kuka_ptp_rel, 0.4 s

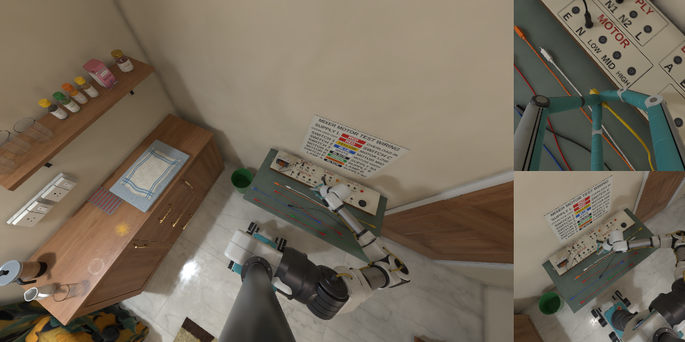R joints 44 52 -73 113 52 -59 131, 545 -150 865, 26 31 -92, 35 -91 -20, 1, tips 0 -4 196, 7 2 198, -9 1 198. Torso joints 488. Base. Camera 29 18 1991, 37 20 -91, 46 -89 -1

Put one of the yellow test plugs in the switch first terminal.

PTP_REL {A1 6.31, A2 -7.20, A3 -11.37, A4 -0.79, A5 -19.59, A6 -19.72, A7 -4.79}
GRIP(23.8)
SET_thumb({thumb_x 0.0, thumb_y 5.2, thumb_z -2.2})
SET_index({index_x -6.5, index_y -4.4, index_z -4.5})
SET_middle({middle_x 6.0, middle_y -4.0, middle_z -4.0})
